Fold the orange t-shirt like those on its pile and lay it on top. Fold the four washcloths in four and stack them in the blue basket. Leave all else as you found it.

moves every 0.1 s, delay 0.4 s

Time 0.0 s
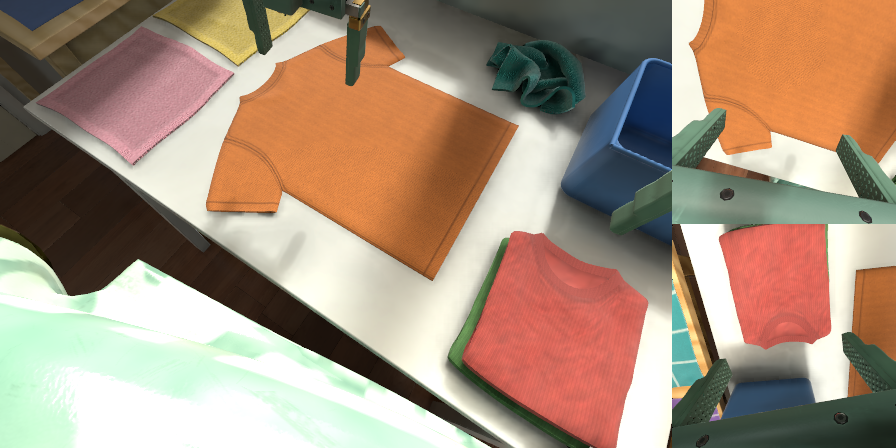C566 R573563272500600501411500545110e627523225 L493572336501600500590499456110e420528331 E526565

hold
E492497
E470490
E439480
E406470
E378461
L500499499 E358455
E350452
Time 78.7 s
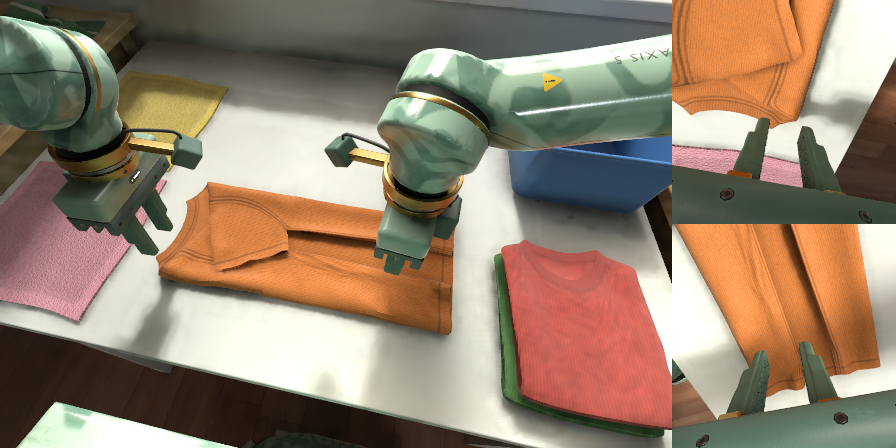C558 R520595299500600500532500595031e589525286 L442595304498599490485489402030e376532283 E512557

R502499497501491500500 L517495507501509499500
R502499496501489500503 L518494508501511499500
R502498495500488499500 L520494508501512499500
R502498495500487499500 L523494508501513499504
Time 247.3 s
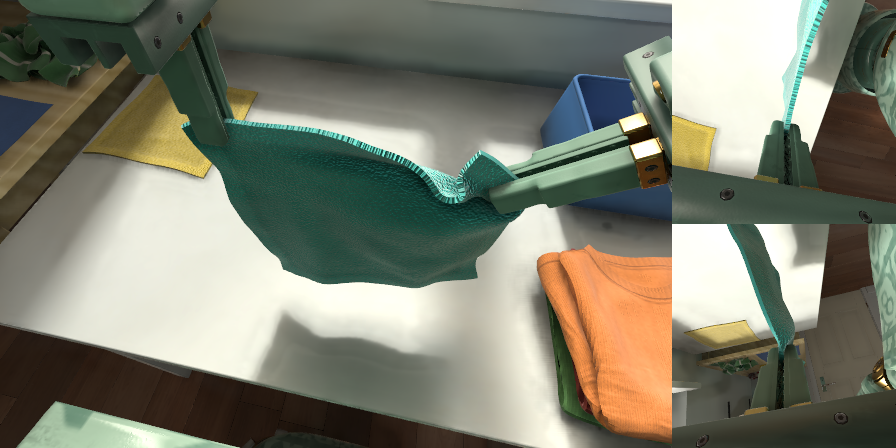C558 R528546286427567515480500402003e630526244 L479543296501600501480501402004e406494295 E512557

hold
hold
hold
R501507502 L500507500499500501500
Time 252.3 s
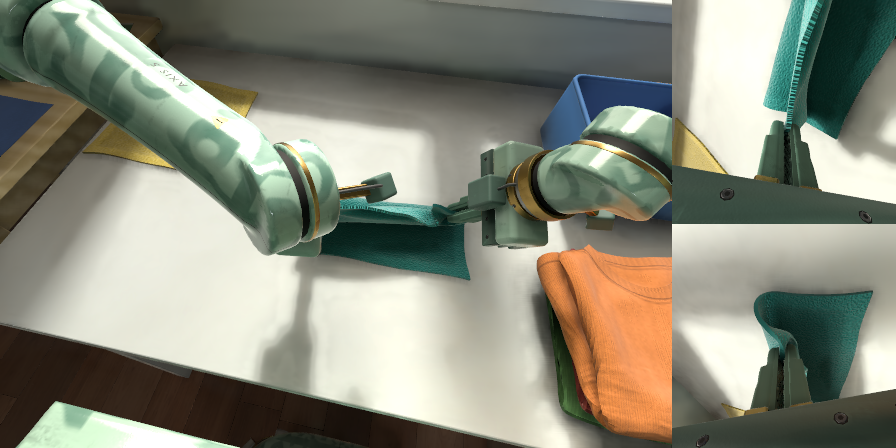C558 R543599315474588541495541409003e620533263 L493599315503582557495557418004e433527317 E512557

R500503498501500499500 L500503497
hold
hold
R501499500500500500519 L499499500500499500519
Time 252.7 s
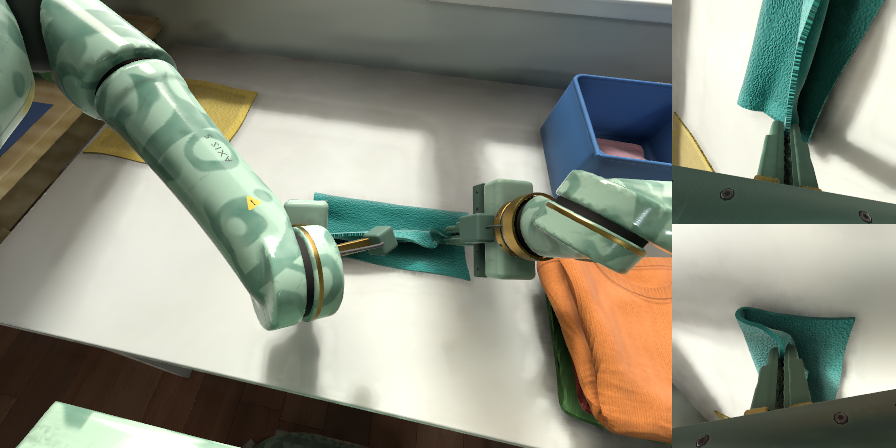C558 R543606312478586546497546411003e620537264 L493606311503577564497564423004e442531317 E512557

R500499499499501500500 L499498500
R500500496496502498500 L499500498495501500500
R499502492492504497500 L499502495489503500500
R499504489489506496500 L498504494484504501500
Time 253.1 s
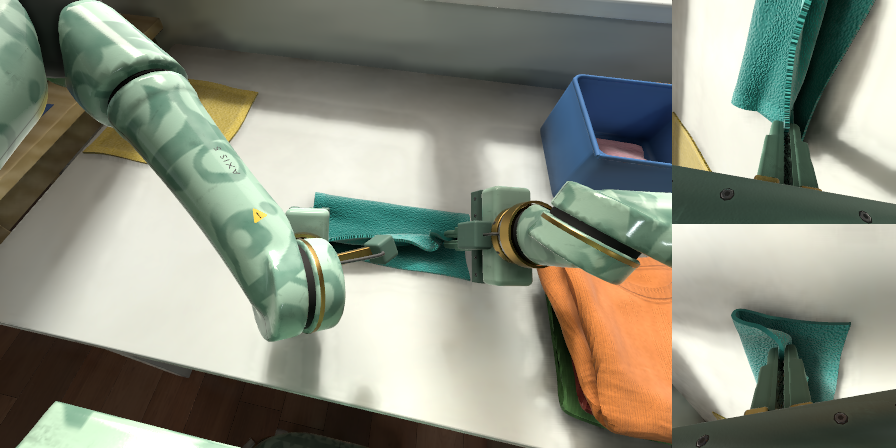C558 R544607312479586547497547412003e620538264 L493607310503577564497564423004e443531317 E512557

R499504488488506495500 L499504494482504501500
R500503487487506495500 L499504493481504501500
R499503486486506495500 L498504491481504502500
R499503484486506495500 L498503491481504503500
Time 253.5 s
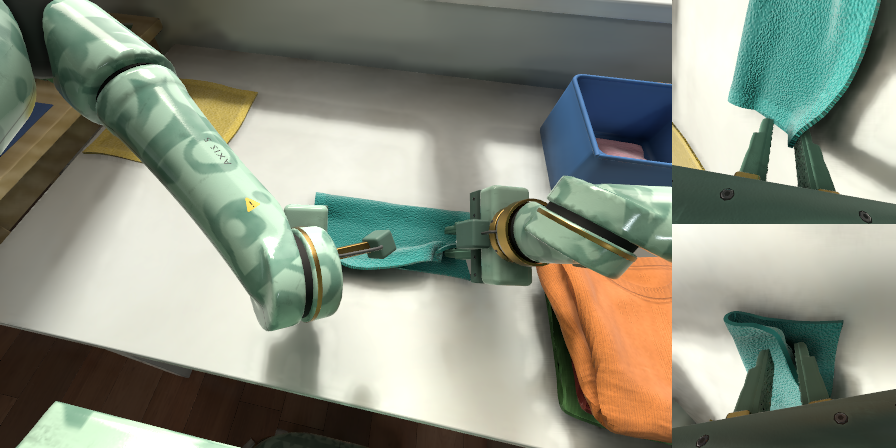C558 R543607310482589542495542409022e618537265 L493607309503581558496558419023e439532317 E512557

R499502483487506496500 L499502491482504502500
R499501482488505497500e491495508 L499501490484504501500
R498500481490503497500 L499501489486504502500
R498500481491503497500 L498500489488503502500
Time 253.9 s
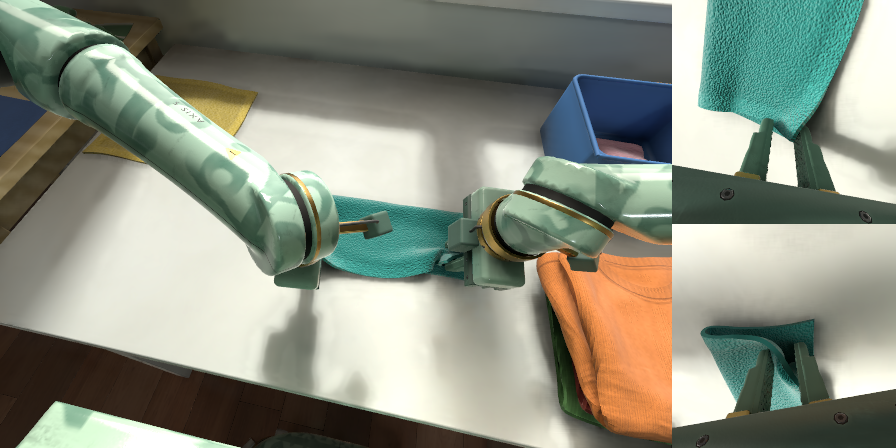C558 R543609305492596525489524404022e614535271 L492609306504594534489534407023e428533316 E512557

R499500481492503498503 L499500490490502502503
R499499487495502499500 L499499493494501501500
R500497493497500499503 L499497496497501501503
R500493497499500500500 L498493498
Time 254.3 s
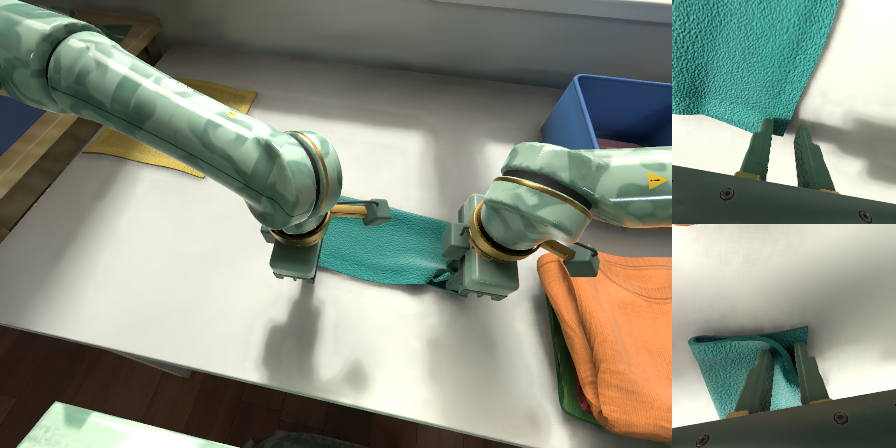C558 R543610297498600509483508402022e610533274 L492610302502599511483511402023e424534316 E512557

R500489499500500500504 L498489498499500500504
R500485499 L499485498
R501483499500500500503 L499482499500500500503
R501481498 L499480500
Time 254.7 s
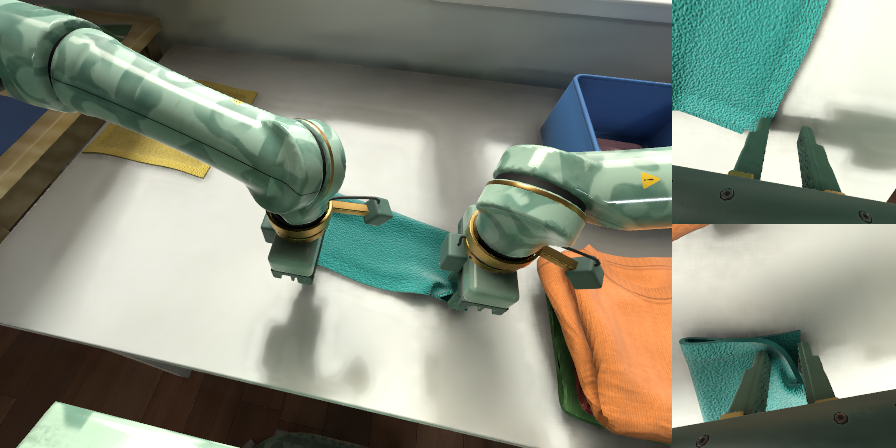C558 R542609292500600500480500402028e609533275 L491609299500600501480501402029e423535315 E512557

R500480499500500500503 L499479500
R500479499 L499479499
R501480500 L499480499500500500505
R501482499 L500481500
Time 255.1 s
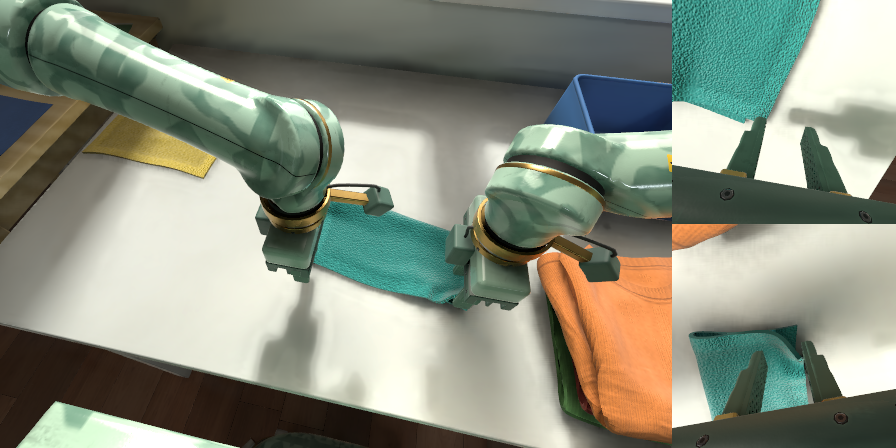C558 R543603291500600500480500402035e610528273 L491602299500600500480500402036e422529315 E512557

R500484500 L500484500
R500490500 L499490499
hold
L500499500
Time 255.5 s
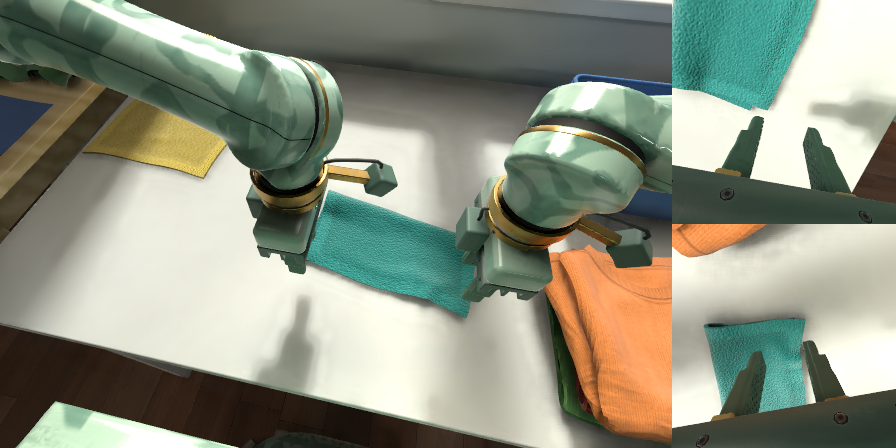C558 R543595291500600500480500402038e611525272 L490595299500600500480500402041e421524314 E512557

hold
R500499499500499500500
R503496501500496500500 L503500500500497500500
R507493504500493500500 L506501500500493500500
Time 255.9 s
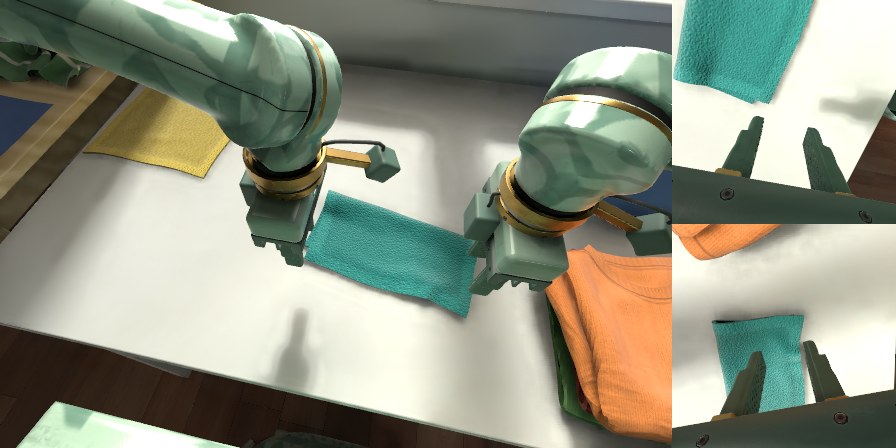C558 R543591291500600500480500402038e611522272 L490590299500600500480500402041e420521313 E512557

R510492506500491500500 L508502501501490500500
R511491506500489500500 L508502502501488500500
R511490506500487500500e506489491 L509502502501487500500
R512489507500486500500 L510502501501487501500
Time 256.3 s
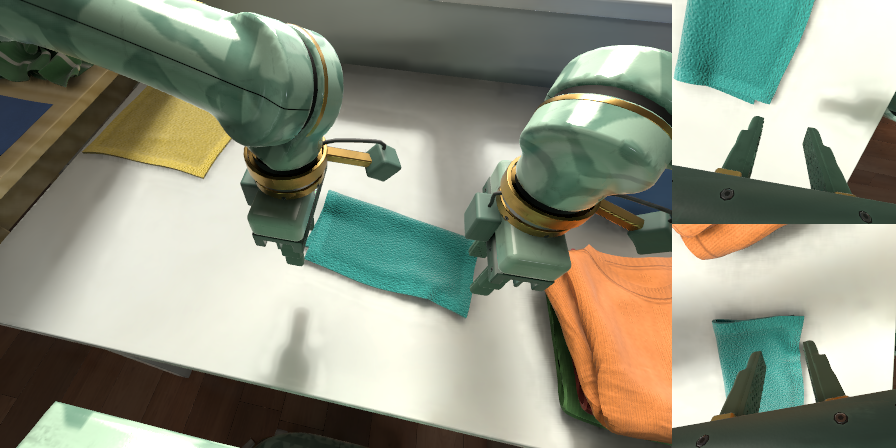C558 R544590292500600500484500401038e612521270 L491590299500600500483500401041e422520314 E512557

R514488508500485500500 L512502502501486501500
R515488507500485500500 L513502502501485500500
R515489507500484500500 L512502502502484500500
R516489507500483500500 L512502502502483500500
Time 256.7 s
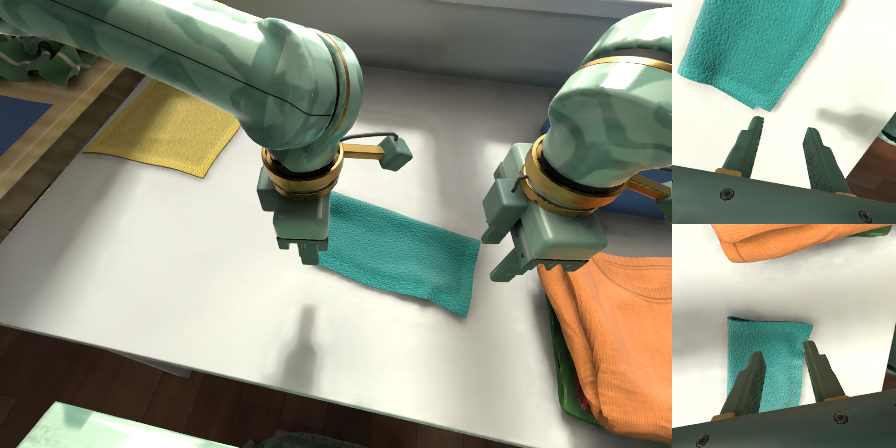C558 R548587294500600500499500400038e614519268 L494591300500600501499501400041e425519314 E512557

R516489507500483500500 L513502502501483500500
R517489507501483500500 L514503502501483501500
R517489506502482501500 L514503502501482501500
R517489505503482502503 L514502502501482500500e516500500
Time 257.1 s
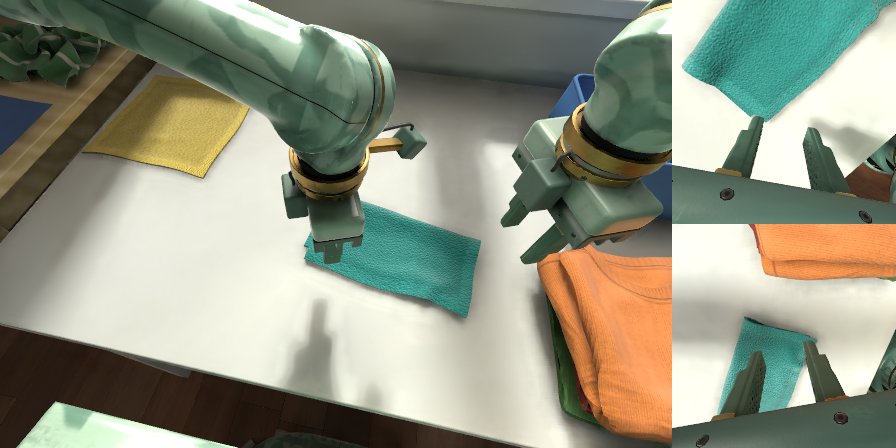C558 R554582297500600500522500402038e617515263 L499592301498600502521502402041e432517315 E512557

R517490505503482503500 L514502502502482500500
R516491505503483503500 L513503502502483500500
R516491505503483503500 L514503502501483500500
R516491505503483503500 L513502502501483500500
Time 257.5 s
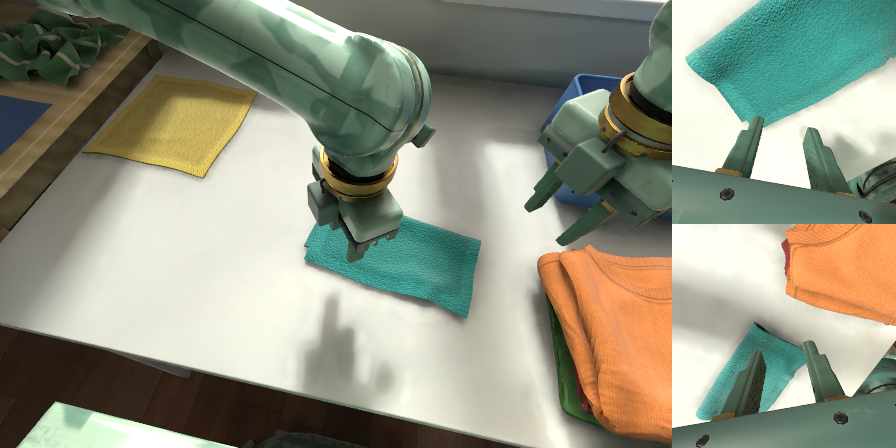C558 R562577301498600501549502413038e621513256 L506594302496600503548504413041e441515314 E512557

R515492504503484503500 L512502502501484501500
R515493503502484502500 L512502502501484501500
R514494503502485502500 L512502502501485500500
R513494503502486502500e505499489 L511502502501486500500
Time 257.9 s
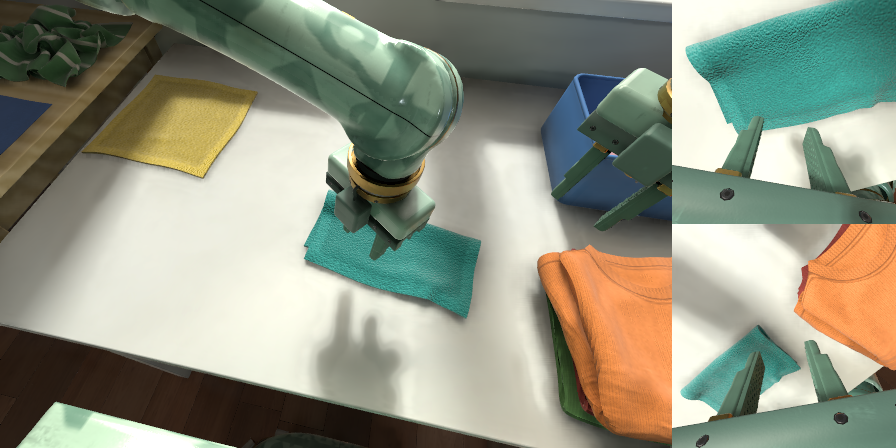C558 R568573303494600504567508426041e624513251 L511595303495600503567506426041e447514314 E512557

R512495502502487502500e504500491 L510502501501487500500
R511495502502488502500e504500491 L509502501501488500500
R509497501502490502500 L508502501501490500500
R508497501502492501500 L507501502501492500500
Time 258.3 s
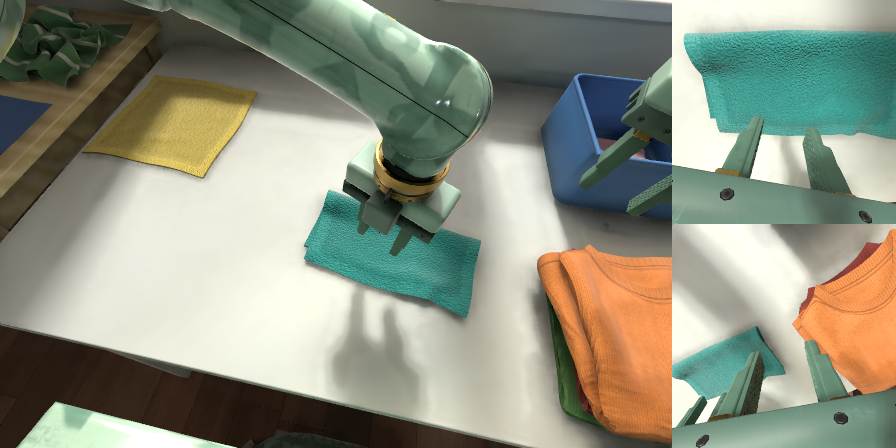C558 R575570304489599506582513444041e627515246 L516596304493600503582507444041e454513312 E512557

R505497500501495500500 L504500500501495500500
hold
R499499500500500500500
hold
